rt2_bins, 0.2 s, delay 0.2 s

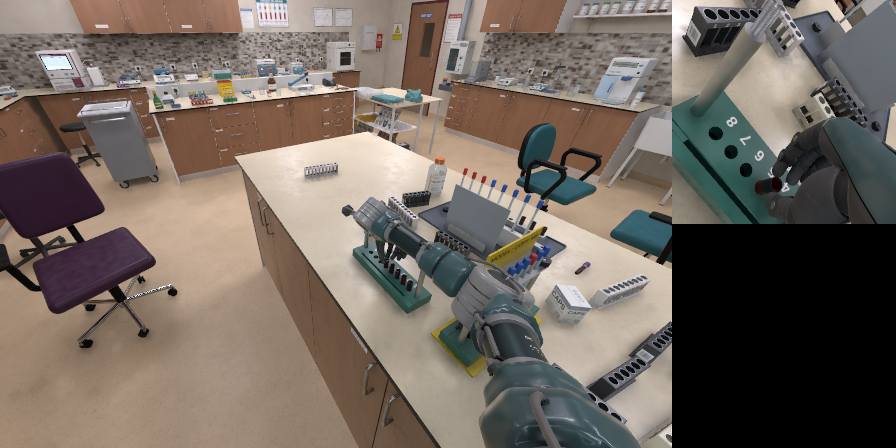R 604 -485 76, -12 3 -99, 28 -96 -6, 14, tips 16 34 124, 22 63 124, 4 63 121, -13 72 122, -27 74 109. Base. Head -29 35. Camera 132 -48 655, 71 -39 -58, -48 -88 0

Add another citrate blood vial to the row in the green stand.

0 106 145 144 128 128 128 188 127 128 128 128 128 128 128 128 128 128 127 128 128 126 128 128 128 128 128 128
